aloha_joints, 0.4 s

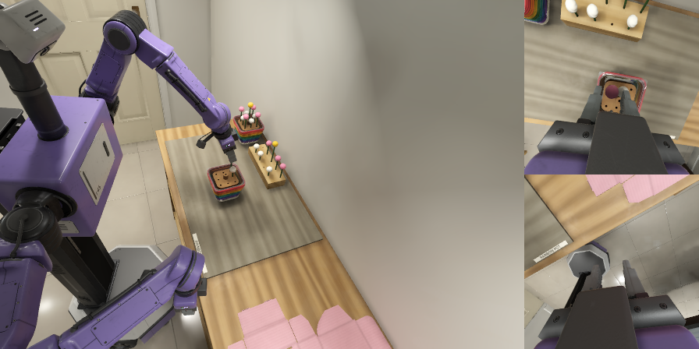R joints 81 83 104 123 -49 -117 77, 409 -344 191, 0 0 -100, 2 -100 0, 40. L joints 156 -4 9 113 -8 -34 52, 512 198 198, 26 10 -96, 34 -94 0, 36. Torso joints 757. Base. Camera 485 -606 989, 13 66 -74, 99 -7 12
[2.727, -0.072, 0.158, 1.978, -0.133, -0.597, 0.908, 0.38, 1.409, 1.457, 1.822, 2.141, -0.855, -2.037, 1.342, 0.43, 0.757, 0.000, 0.000, 0.000]

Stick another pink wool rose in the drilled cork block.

[2.592, -0.020, 0.144, 1.666, -0.111, -0.763, 0.841, 0.38, 1.408, 1.453, 1.821, 2.136, -0.855, -2.038, 1.343, 0.43, 0.757, 0.000, 0.000, 0.000]
